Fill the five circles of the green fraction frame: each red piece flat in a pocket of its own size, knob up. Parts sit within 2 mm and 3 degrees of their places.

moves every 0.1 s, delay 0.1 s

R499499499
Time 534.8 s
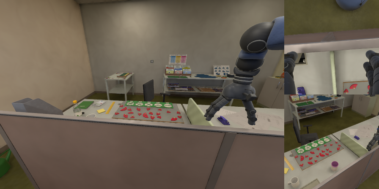C521 R606567358500600501404499527152t500408677i515590678m485590678e656466260 E515521

R498497499
R498491499e501495501
R498485500e501487501
R498479500e502483501
R499475499e501481500
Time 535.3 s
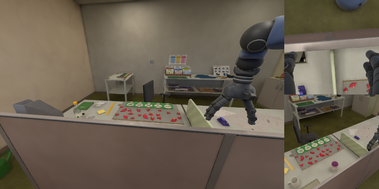C521 R606566358500600501404499527152t500408677i515590678m485590678e655467260 E515521

R499474499e501480499
R499476499e501481500
R499479499e502483501
R498480499e502483501
R498479499e501482501
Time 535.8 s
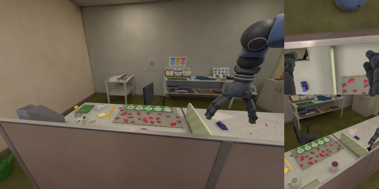C521 R606565358499600501404499527152t500408677i515590678m485590678e655467259 E515521

R498479499e501482501
R499479499e502482501
R499478499e502482501
R499479500e502482501
R498480500e502482501
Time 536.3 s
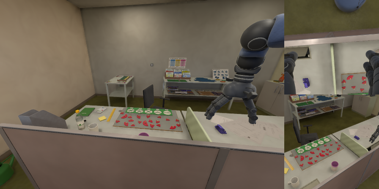C521 R606565358499600501404499527152t500408677i515590678m485590678e655466259 E515521

R498480499e502482501
R498484499e503484502
R498491499e503492502
hold
hold
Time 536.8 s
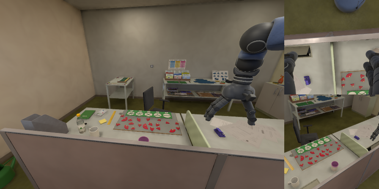C521 R606567358500600500404499527152t500408677i515590678m485590678e656466260 E515521

hold
hold
hold
B502501502
B507504508
B515508515
